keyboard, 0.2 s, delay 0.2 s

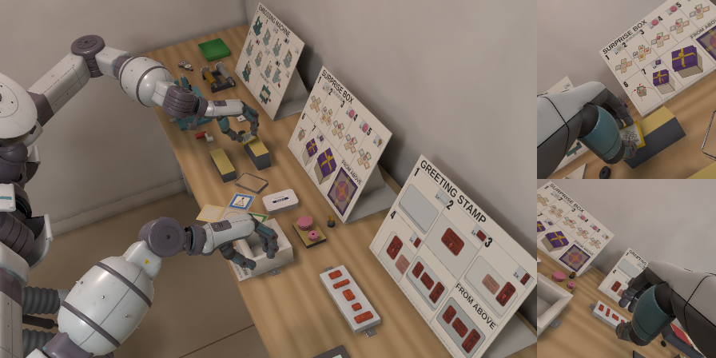R -141 967 888, 42 91 6, 84 -41 36, 29, tips 20 28 153, 34 76 155, 9 77 156. L -210 1073 1523, 32 94 11, -89 34 -29, 31, tips 21 -33 153, 34 -82 154, 9 -87 154. Camera 2011, -8 64 76, 99 12 0

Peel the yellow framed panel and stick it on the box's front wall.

R> x1 L> a8 r4 s18 e15 j1 x3
